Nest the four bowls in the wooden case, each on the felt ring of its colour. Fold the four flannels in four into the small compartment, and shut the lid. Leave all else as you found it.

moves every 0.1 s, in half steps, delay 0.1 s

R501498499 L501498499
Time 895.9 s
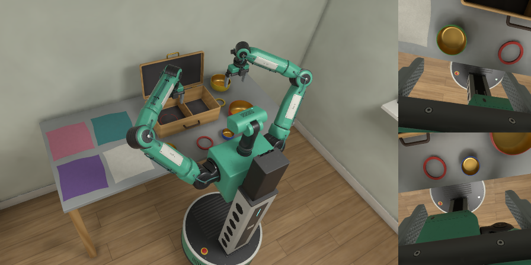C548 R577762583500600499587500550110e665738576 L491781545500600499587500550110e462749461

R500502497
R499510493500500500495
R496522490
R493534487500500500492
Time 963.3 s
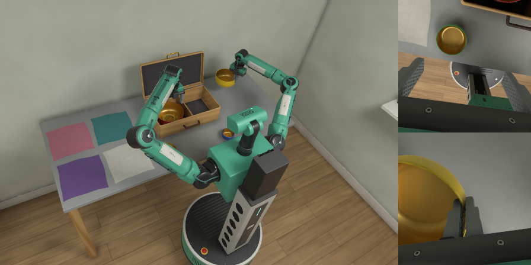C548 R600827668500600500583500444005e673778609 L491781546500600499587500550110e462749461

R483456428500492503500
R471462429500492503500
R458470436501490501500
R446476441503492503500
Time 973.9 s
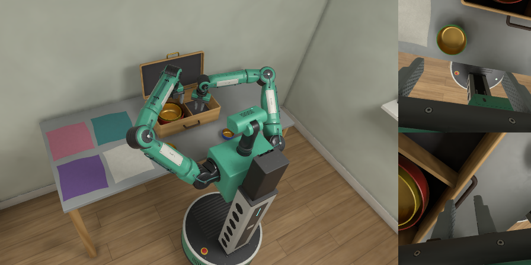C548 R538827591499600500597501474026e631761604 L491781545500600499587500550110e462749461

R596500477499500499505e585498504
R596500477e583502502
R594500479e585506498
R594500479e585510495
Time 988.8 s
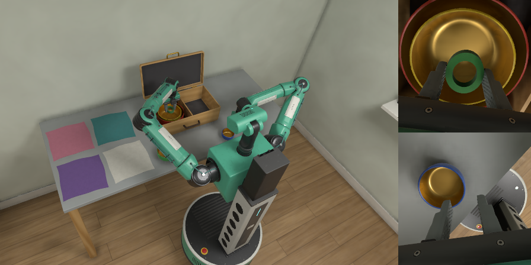C548 R596847573500600500597500474035e682774603 L488845602500600500587500550049e459777514

L497522497
L497530497
L497538497
L499542499
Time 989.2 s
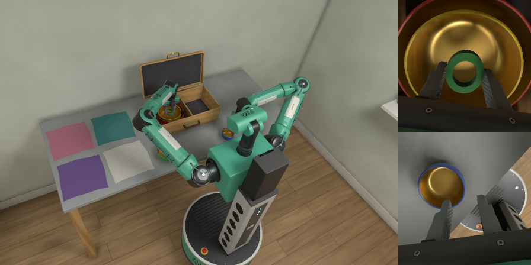C548 R596847573500600500597500474035e682774603 L487852601500600500587500550049e458780515

L499540499
L501534499
L501526499e502508509
L500516497e503504506
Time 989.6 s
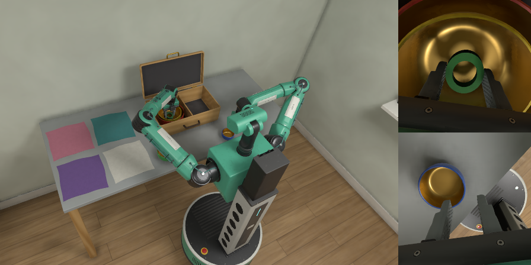C548 R596847573500600500597500474035e682774603 L487860601500600500587500550049e458783516

L500508497
hold
hold
hold
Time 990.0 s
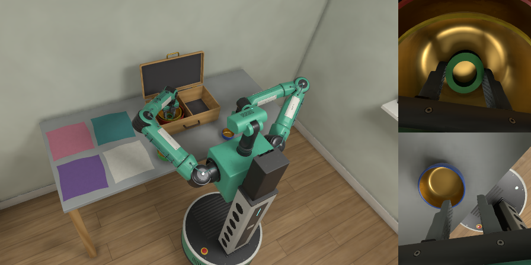C548 R596847573500600500597500474035e682774603 L487861601500600500587500550049e458784516

hold
L500500500
L500502500
L500504497
hold
L500502497
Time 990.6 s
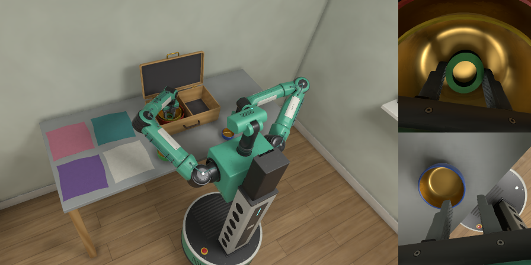C548 R596847573500600500597500474035e682774603 L487862601500600500587500550049e457784516

L501504499
L500498497
hold
hold
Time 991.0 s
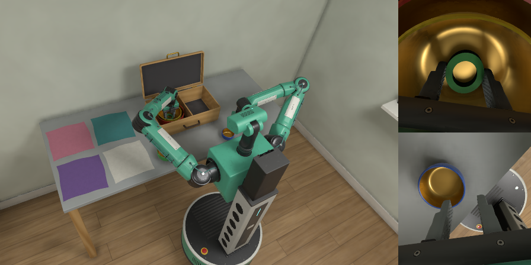C548 R596847573500600500597500474035e682774603 L487862601500600500587500550049e457784516

hold
hold
hold
L500498500500500500504
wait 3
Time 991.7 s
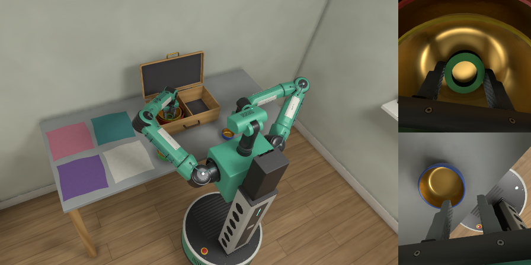C548 R596847573500600500597500474035e682774603 L487862602500600500587500550053e457784517

L500498497500500500505
hold
L500498497501500501505
hold
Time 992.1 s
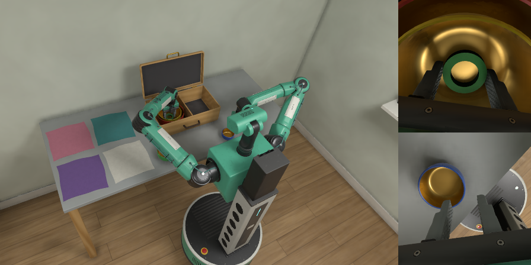C548 R596847573500600500597500474035e682774603 L487862602500600500587500550059e457784517

L500498497500500500505
hold
L501498499500500500505
L501496499
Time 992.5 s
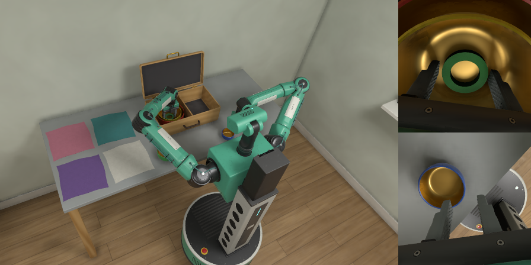C548 R596847573500600500597500474035e682774603 L487862601500600500587500550074e458784517

hold
hold
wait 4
L497498497
hold
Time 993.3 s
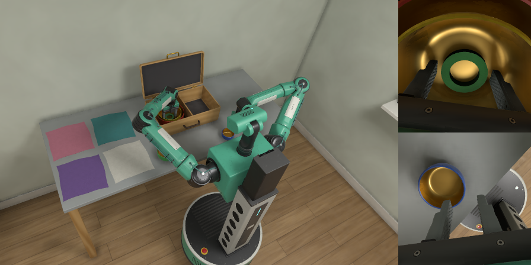C548 R596847573500600500597500474035e682774603 L487862601500600500587500550074e457784516

hold
hold
L501492499
L501484499
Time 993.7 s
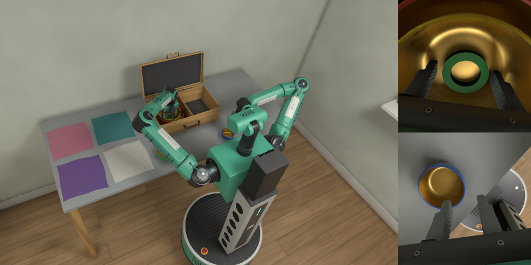C548 R596847573500600500597500474035e682774603 L487862601500600500587500550074e457784516

L500474497
L500464497
L500452497
L500440497e509476495
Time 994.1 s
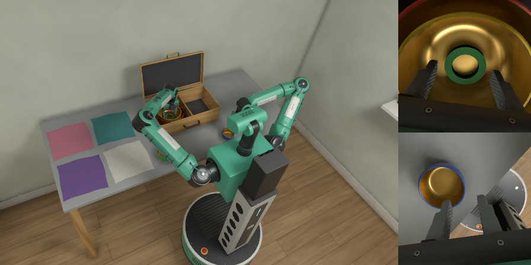C548 R596847573500600500597500474035e682774603 L487854601500600500587500550074e458781515

L501428499e512470492
L502418496e512470492
L501414486500498500500e508468485
L498416472500496500494e503466473
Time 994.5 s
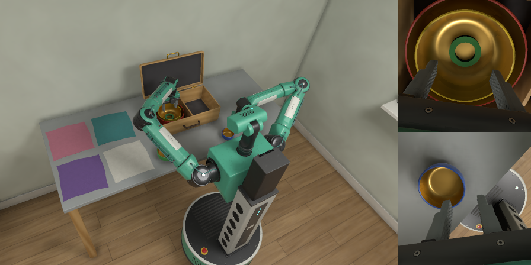C548 R596847573500600500597500474035e682774603 L487837600500600500586500551074e460774512

L495434447500492500500e491470454
L492456426500488500496e477478437
L490476412500486500500e471486427
L490490406499484499495e469492422
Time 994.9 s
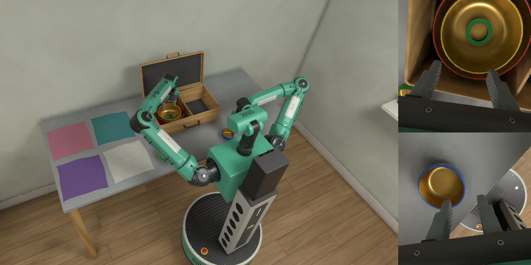C548 R596847573500600500597500474035e682774603 L486827589499600500583500556064e457769502

L490498406499484499500e471498421
L491500408500484500495e472502420
L491500408500484500500e474506418
L490500406500484500495e477510418
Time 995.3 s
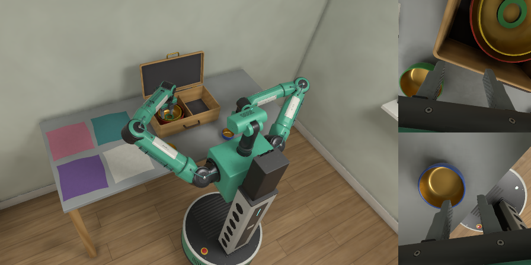C548 R596847573500600500597500474035e682775603 L484827568500600501575500566054e451768484

L490500406499484499500e478514417
L491498405499484499496
L493502406499484501500
L491508408499484501496
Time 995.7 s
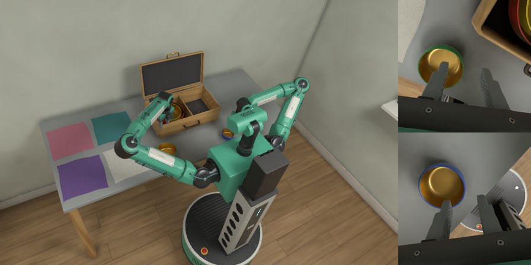C548 R596847573500600500597500474035e682774603 L482827545500600501565500576045e445772460

L494520411499486499500
L495532415499490499500e486548426
L498544426499492501500e490546436
L501552436499494501497
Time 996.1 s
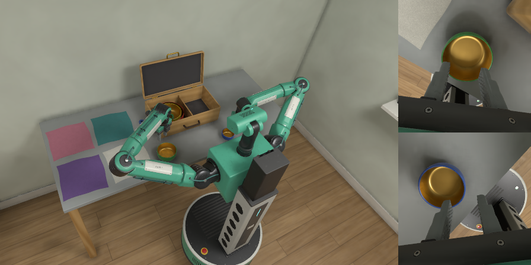C548 R596847573500600500597500474035e682775603 L481834527500600501559499581041e442783443

L504554451e486560464
L504548463e486556472
L504540472
L504532478
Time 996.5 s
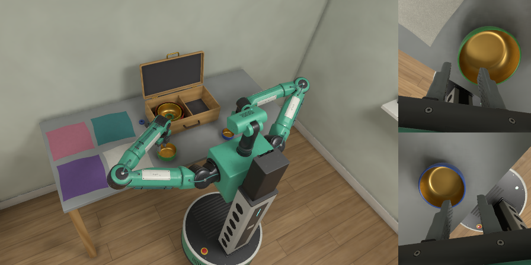C548 R596847573500600500597500474035e682775603 L481845518500600500558500582038e440794436

L503522486
L503512492
L502504496
hold
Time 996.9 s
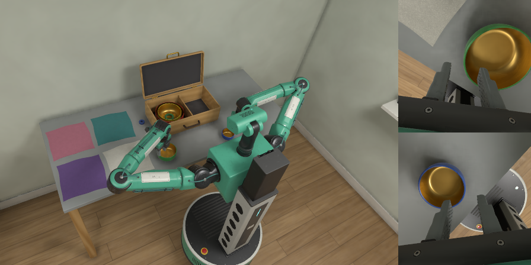C548 R596847573500600500597500474035e682775603 L482849516500600500558500582038e439797434

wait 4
L504498499
hold
hold
hold
L500504500
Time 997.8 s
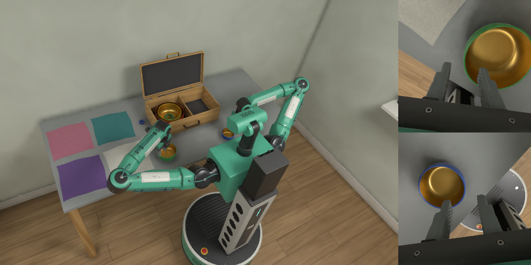C548 R596847573500600500597500474035e682775603 L482849516500600500558500581038e439797434

L499508501500500500496
L497516500
L496526501500498500495
L496534501
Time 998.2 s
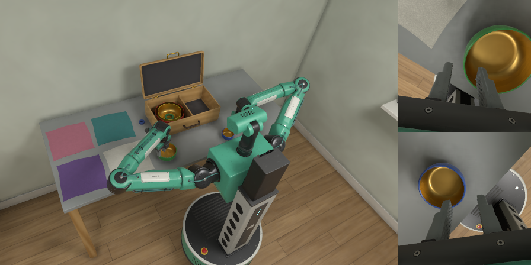C548 R596847573500600500597500474035e682775603 L481853517500600500557500582029e439799434

L497538503e494520505
L500536500
L500530500500500500497
L500520500
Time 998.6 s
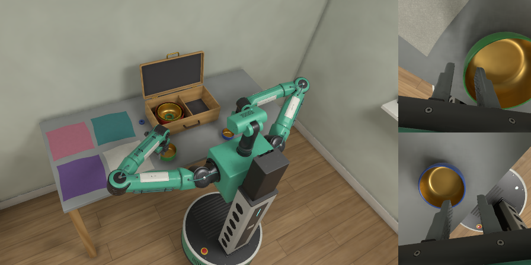C548 R596847573500600500597500474035e682775603 L480861517500600500557500582026e438802435

L501510499
L501504499
hold
hold
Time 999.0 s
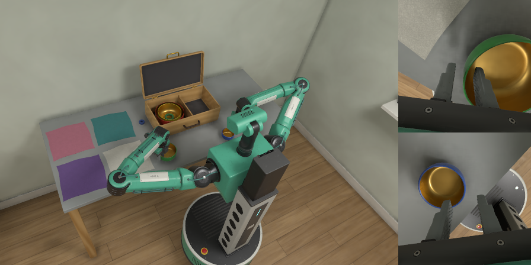C548 R596847573500600500597500474035e682775603 L480862517500600500557500582026e438803435

hold
L501496499501500501474
hold
hold
L501500499
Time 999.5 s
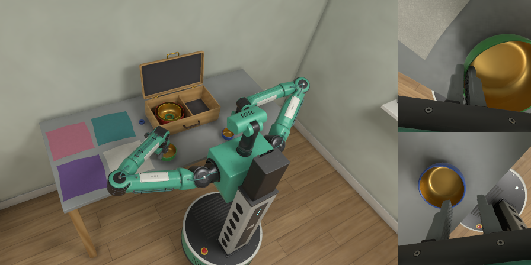C548 R596847573500600500597500474035e682775603 L480862517500600501557500582004e438803435

hold
hold
L501496499
L501490499
L501480499
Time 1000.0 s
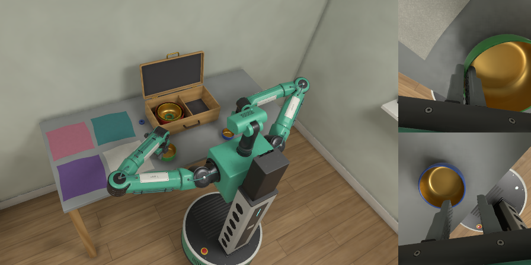C548 R596847573500600500597500474035e682775603 L480862517500600501557500582004e438803435

L504472499
L504462499
L503452500
L500444500
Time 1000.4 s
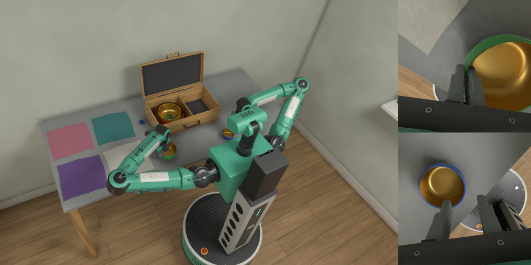C548 R596847573500600500597500474035e682775603 L481856517499600500557500582004e438801435

L501438501
L501430507
L501426516e505460517
L500426524e506452522
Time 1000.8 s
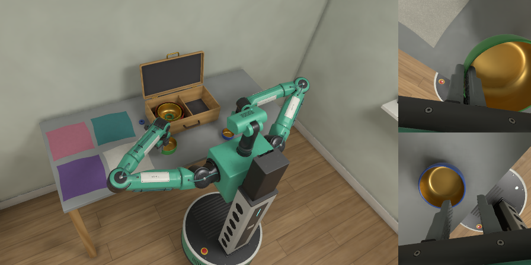C548 R596847573500600500597500474035e682774603 L480842518499600500557500582004e439795437

L499426531
L500430538501500499500
L499438547501498499500
L502450558501494499500
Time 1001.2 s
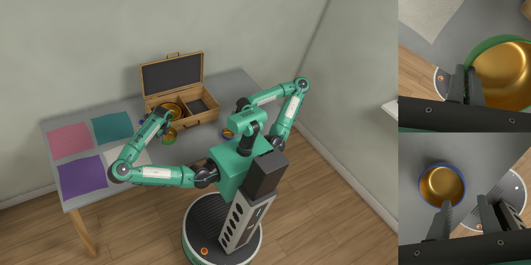C548 R596847573500600500597500474035e682774603 L479827526500600500557500582004e441785445

L504464567501490499500
L507480572503488500500e513458564
L508490577503488500500e515460567
L508494577503488500500e515466570
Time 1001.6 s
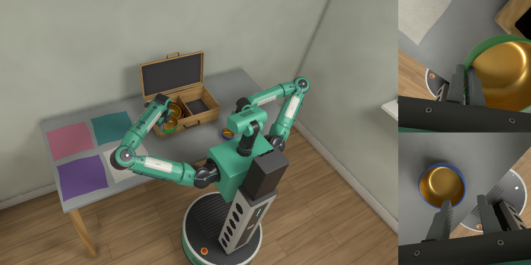C548 R596847573500600500597500474035e682774603 L480821539500600500552500586004e442777455

L508496577501488499500e515474570
L509498578501488499500e517478572
L508498577503488500500e518482570
L508498577503486500500e520484569
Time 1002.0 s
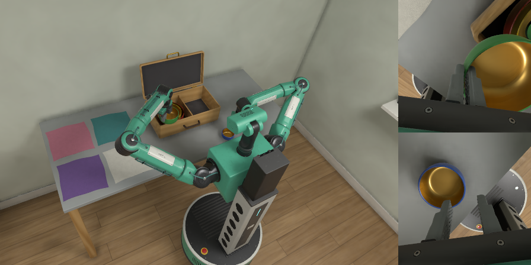C548 R596847573500600500597500474035e682774603 L481820559500600500542500591004e447770475

L509498575503486500500e522488569
L509498575503488500500e525490569
L507502575503488500500e524496568
L506516568503488500500e520504563
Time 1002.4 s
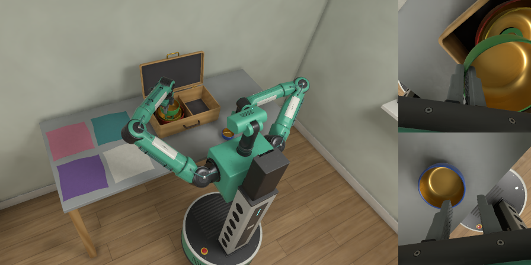C548 R596847573500600500597500474035e682774603 L483821576500600501533499594004e453767490

L505532558503490500500e516510556
L503544538501494499500e507518540
L502550517501496499500e498522524
L501548504e492520512
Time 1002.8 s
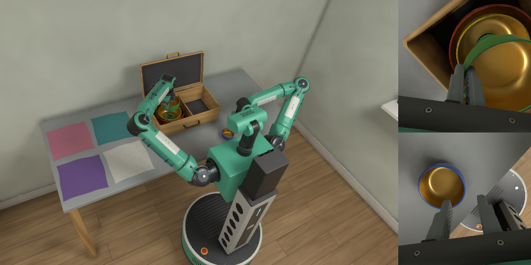C548 R596847573500600500597500474035e682774603 L484827587500600501527499596004e455769498

L500542500503500500500e493516507
L500534497
L500526497
L500516497
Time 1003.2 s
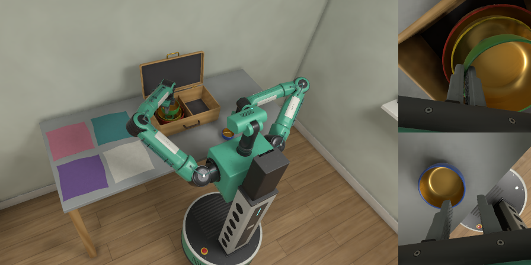C548 R596847573500600500597500474035e682774603 L484838588500600501526499596004e453773500

L501508499
L501500499
hold
hold
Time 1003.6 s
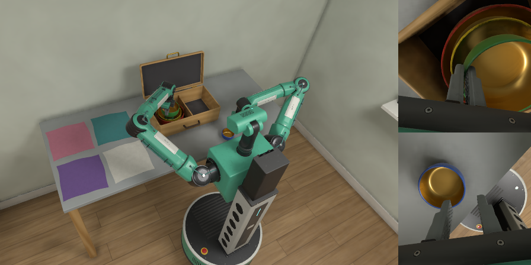C548 R596847573500600500597500474035e682774603 L484840588500600501526499596004e453774500

hold
hold
L500496497
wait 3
L500498497
L500502497
L500508500
L500512500
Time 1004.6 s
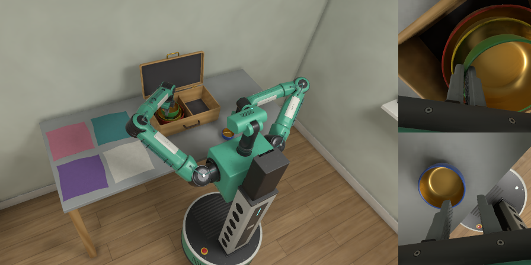C548 R596847573500600500597500474035e682774603 L484841588500600502526499596004e453775500

L501514499
L500514497
L499510499
L499504499
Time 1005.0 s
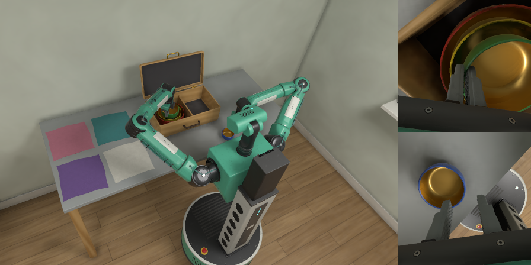C548 R596847573500600500597500474035e682774603 L483845588500600501526499596004e452776501

L501500499
hold
hold
hold
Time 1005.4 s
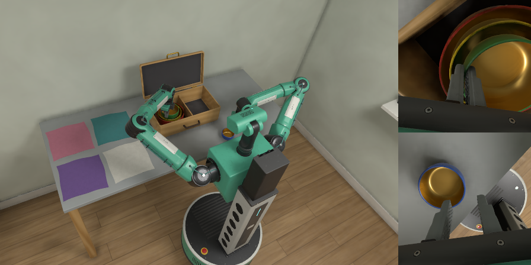C548 R596847573500600500597500474035e682774603 L483846588500600501526499596004e452776501

hold
L501498499
L501502499
L500504497
L500504497
L500504497
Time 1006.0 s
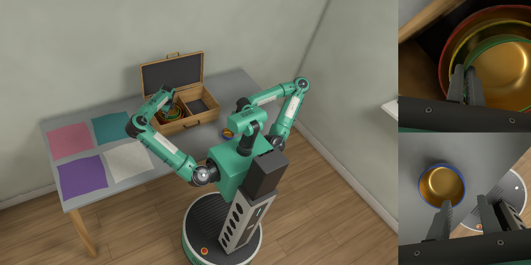C548 R596847573500600500597500474035e682774603 L483847588500600501526499596004e452777501

L500504500
L500504500
L500504497
L500506497
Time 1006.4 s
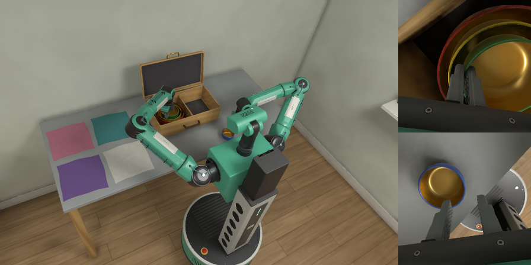C548 R596847573500600500597500474035e682774603 L483849588500600501526499596004e451778501

L501504499
L501504499
L501504499
L500504497e503500506
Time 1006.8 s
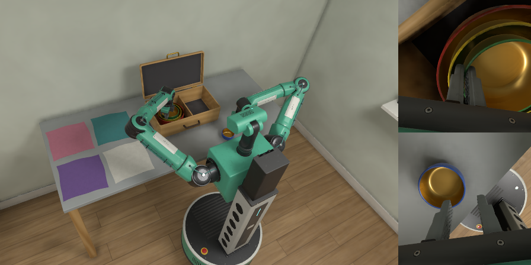C548 R596847573500600500597500474035e682774603 L483851588500600501526499596004e451779502

L500504497e503498503
L501494499e498506504
hold
hold
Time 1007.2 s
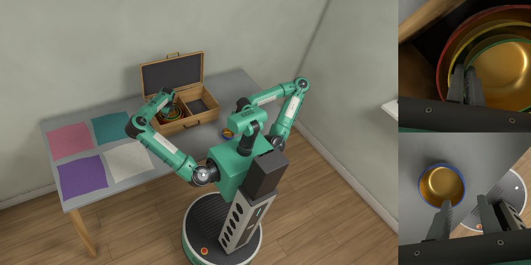C548 R596847573500600500597500474035e682774603 L483851588500600501526499596004e451779502

hold
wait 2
L500498497
hold
hold
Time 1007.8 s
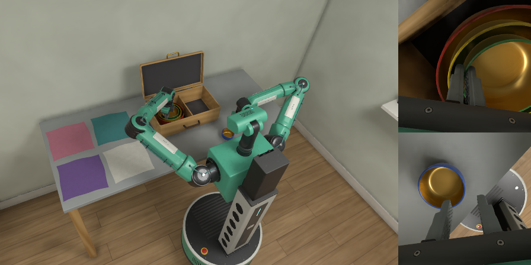C548 R596847573500600500597500474035e682774603 L483851588500600502526498596004e451779501

L501500499500500500510
L501500499500500500505
hold
hold
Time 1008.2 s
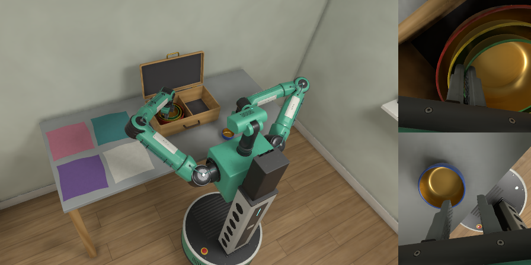C548 R596847573500600500597500474035e682774603 L483851588500600501526499596004e451779502

hold
hold
hold
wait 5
L500494497
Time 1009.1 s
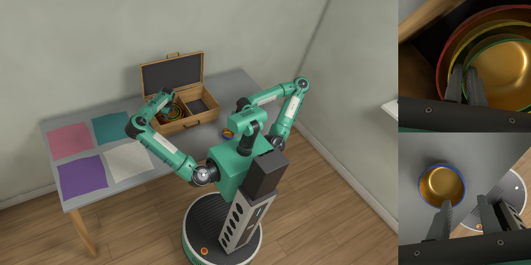C548 R596847573500600500597500474035e682774603 L483851588500600502526498596008e451779502

L500488497
L500480497
L501474499
L501466499
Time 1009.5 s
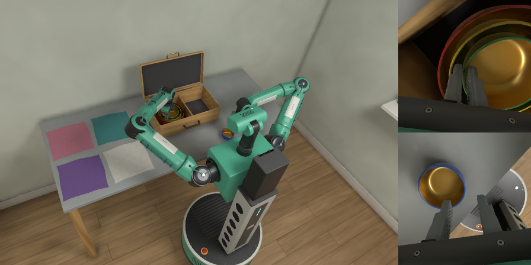C548 R596847573500600500597500474035e682774603 L484848588500600502526498596008e451778501

L499458499500498500504
L497450497500494500500
L493444495500488500509e510476493
L486440497500480500500e512474492
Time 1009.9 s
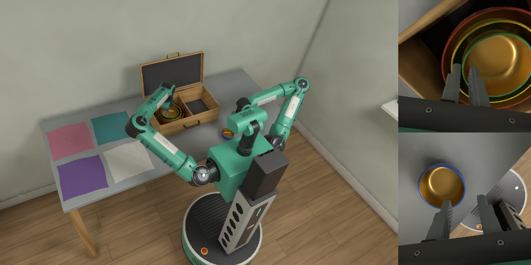C548 R596847573500600500597500474035e682774603 L483837588500600502521498598019e453774499

L478442496499472499507e510478493
L460458498499468499500
L441476500500468500508
L428490501499468501500
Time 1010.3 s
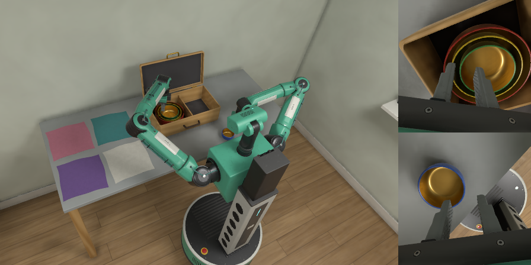C548 R596847573500600500597500474035e682774603 L476828588500600501502499600034e454771497

L423496502500466500508
L423500502500466500500e496506498
L425500501500466500507
L425500501500466500500
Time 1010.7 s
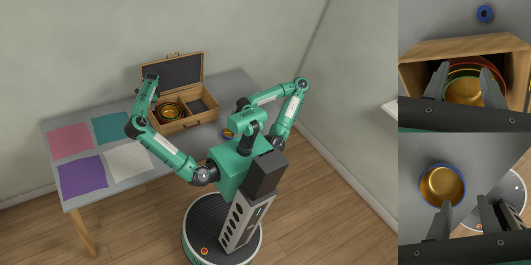C548 R596847573500600500597500474035e682774603 L457828589501600501473500596049e452772495

L426508502500466500505
L433524504501472501500
L445542505501478501500
L466552504500486500500e495522515
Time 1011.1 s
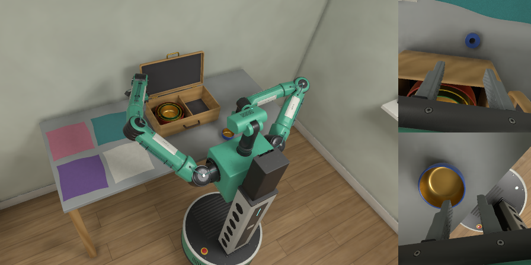C548 R596847573500600500597500474035e682774603 L442833590500600501453499588054e450777497

L484554504500492500500
L496548504
L499540501
L500532500
